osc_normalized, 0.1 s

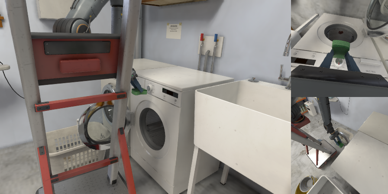R 222 -441 784, 4 -57 -82, 100 8 0, 46. Camera -903 177 1167, 81 -49 -32, -50 -86 3

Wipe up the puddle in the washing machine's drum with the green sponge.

[0.005, -0.004, -0.025, 0.000, 0.000, 0.000, 0.31]
